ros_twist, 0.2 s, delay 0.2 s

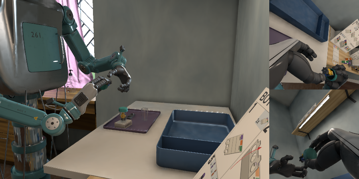R 401 -26 209, 18 97 14, 67 -22 71, 28, tips 15 23 124, 25 67 125, 6 66 125. L 417 66 214, -9 -99 -12, -75 -1 66, 52, tips 15 -13 124, 21 -80 125, 4 -80 126. Base. Camera 754 -732 326, -30 94 -17, 95 30 0

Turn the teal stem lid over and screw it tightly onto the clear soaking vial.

right_twist: {linear: {x: -0.006, y: -0.026, z: -0.001}, angular: {x: -0.56, y: -0.25, z: 0.32}}
right_gripper: {position: 0.013}
right_thumb: {thumb_x: 0.000, thumb_y: 0.000, thumb_z: 0.000}
right_index: {index_x: 0.000, index_y: 0.000, index_z: 0.000}
right_middle: {middle_x: 0.000, middle_y: 0.000, middle_z: 0.000}
left_twist: {linear: {x: 0.040, y: 0.169, z: -0.083}, angular: {x: 0.39, y: -0.50, z: 0.29}}
left_gripper: {position: 0.053}
left_thumb: {thumb_x: 0.000, thumb_y: 0.000, thumb_z: 0.000}
left_index: {index_x: 0.000, index_y: 0.000, index_z: 0.000}
left_middle: {middle_x: 0.000, middle_y: 0.000, middle_z: 0.000}
cmd_vel: {linear: {x: 0.000, y: 0.000}, angular: {z: 0.00}}
